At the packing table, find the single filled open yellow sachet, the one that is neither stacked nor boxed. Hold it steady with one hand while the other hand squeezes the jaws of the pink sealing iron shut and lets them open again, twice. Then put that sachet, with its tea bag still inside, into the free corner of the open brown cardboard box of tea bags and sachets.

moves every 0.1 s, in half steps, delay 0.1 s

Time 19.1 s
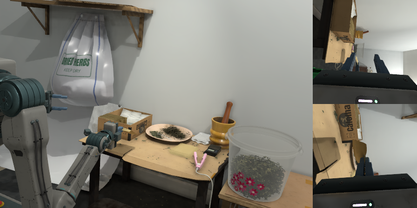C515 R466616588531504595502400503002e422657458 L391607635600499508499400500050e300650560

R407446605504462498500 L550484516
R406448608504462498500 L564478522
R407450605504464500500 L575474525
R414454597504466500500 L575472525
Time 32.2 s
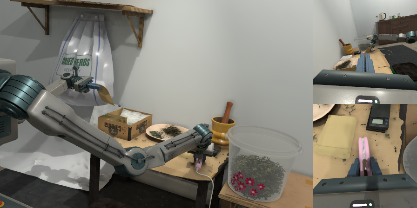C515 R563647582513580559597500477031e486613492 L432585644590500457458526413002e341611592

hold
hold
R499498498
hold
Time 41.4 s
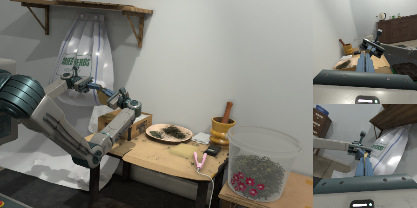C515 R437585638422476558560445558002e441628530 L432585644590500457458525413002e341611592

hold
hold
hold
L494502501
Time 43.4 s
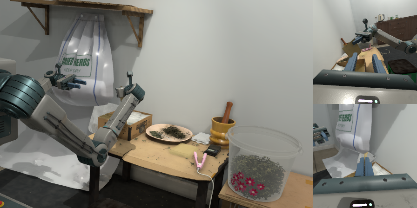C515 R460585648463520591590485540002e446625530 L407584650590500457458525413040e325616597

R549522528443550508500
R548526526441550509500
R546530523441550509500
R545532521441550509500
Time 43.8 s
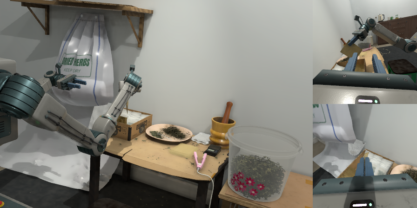C515 R468589652486547587599499517002e444618538 L408584650590500457458525413040e325616596

R544532519442550506500
R544532517442550506500
R541530517442550506500
R537530514445546507500
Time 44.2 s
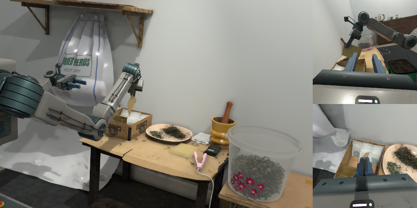C515 R475593656503570572600504492002e441606548 L408584650590500457458525413040e325616597

R533526511449542507500
R527520508460534506500
R521514505470526503500
R511508503480516502500
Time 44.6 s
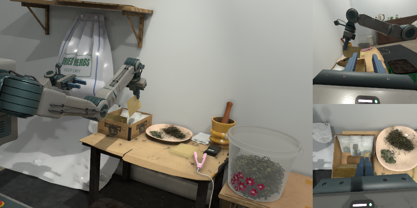C515 R481598658515589544594502465002e441587557 L408584651590500457458525413040e325616596

R504504500489510501500
R502502499
hold
hold
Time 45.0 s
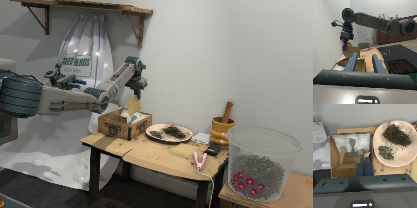C515 R482599659517591537591500460002e441579559 L407584650590500457458525413040e325616597

hold
R499510498498500501500
R496520497496500502500
R494538497493502504500
R489556497491504505500
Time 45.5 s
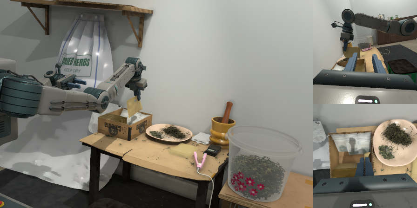C515 R482601659516592536591500459002e441579559 L407584651590500457458525413040e325616597

R488572495488504504500
R488584495488504504500
R490588494491504505500
R492586493
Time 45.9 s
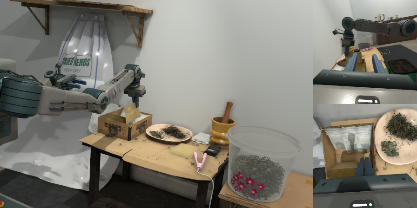C515 R480610658515594531591500458002e440580559 L408584651590500457458525413040e325616597

R494580494496502502500
R496572493
R496560493
R496548493
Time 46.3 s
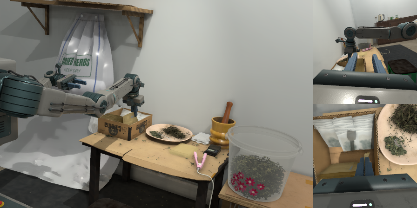C515 R479625657513595528590500457002e439584559 L408584651590500457458525413040e325616597

R497534495
R498524496
hold
hold
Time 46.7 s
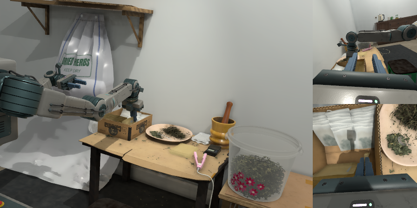C515 R479630657513595528590500457002e439588558 L408584651590500457458525413040e325616596

hold
hold
R499500498500500500526
hold
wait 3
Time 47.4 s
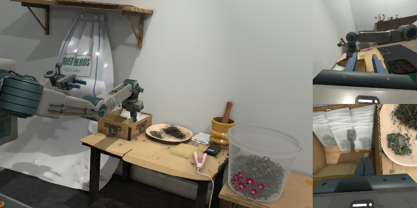C515 R479631657513595527590500457009e439588558 L407584651590500457458525413040e325616597

hold
R499498498
R498492496
R497480495
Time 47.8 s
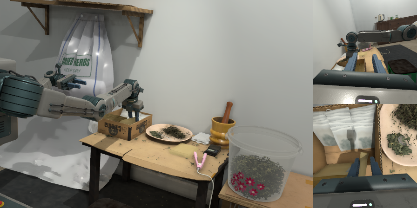C515 R479631657513595527590500457028e439588558 L408584651590500457458525413040e325616597

R496466493
R496452488502500499513
R494440481504500498500
R493432470507500496528
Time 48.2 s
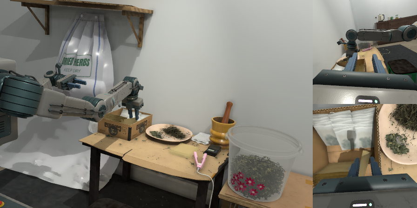C515 R478626656514595528590500457028e439589557 L408584651590500457458525413040e325616597

R490426460512502493500
R489422449518504490540
R487420439523506488500
R486424432525506487500
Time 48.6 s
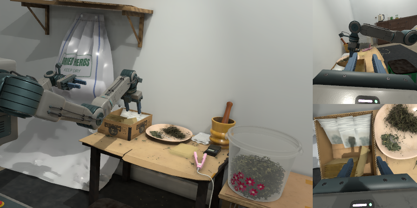C515 R477614650517593533590500456071e437598554 L407584651590500457458525413040e325616597

R487430434524506489500
R490442444520504491500
R493456458514504492500
R496472472
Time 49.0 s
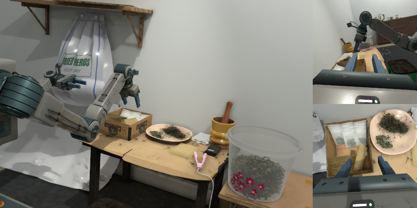C515 R475602640524586545588500453070e433609549 L407584650590500457458525413040e325616597

hold
R498494492502500499500
hold
R499500498
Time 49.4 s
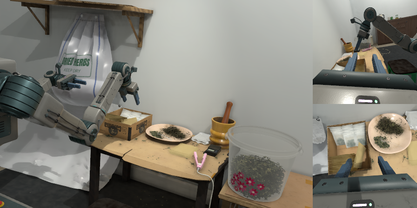C515 R475599637526584547588500452070e432611548 L408584651590500457458525413040e325616597

hold
hold
hold
hold
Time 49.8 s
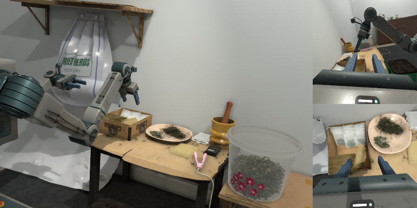C515 R475599637526584548588500452070e432612548 L408584650590500457458525413040e325616597

hold
hold
hold
hold
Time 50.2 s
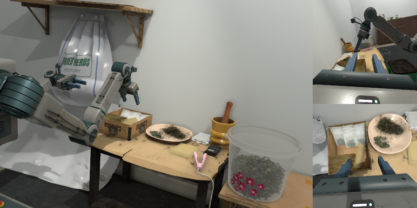C515 R475599637526584548588500452070e432612548 L408584650590500457458525413040e325616597

done
